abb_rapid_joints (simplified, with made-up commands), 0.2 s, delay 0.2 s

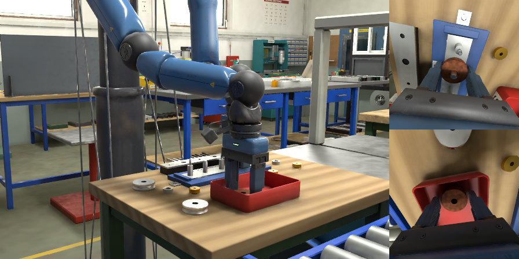R joints -14 33 50 0 -83 -76, 601 -81 902, 0 0 -100, -100 -1 0, 62. L joints -23 1 98 0 -99 -67, 413 75 911, 0 0 -100, 100 0 0, 53. Torso joints 822. Base. Camera 1235 -698 1191, -78 60 -17, 61 80 0
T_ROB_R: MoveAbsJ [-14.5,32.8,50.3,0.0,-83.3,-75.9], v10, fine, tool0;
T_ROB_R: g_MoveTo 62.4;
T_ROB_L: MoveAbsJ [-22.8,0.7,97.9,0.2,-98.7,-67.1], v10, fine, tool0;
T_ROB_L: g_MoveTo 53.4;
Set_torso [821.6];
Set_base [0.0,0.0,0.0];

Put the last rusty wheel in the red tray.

T_ROB_R: MoveAbsJ [-13.1,29.9,62.2,0.0,-92.3,-77.3], v300, fine, tool0;
T_ROB_L: MoveAbsJ [-22.9,1.1,102.7,0.2,-103.7,-67.1], v150, fine, tool0;
T_ROB_L: g_MoveTo 41.7;
Set_base [0.0,-0.1,0.0];
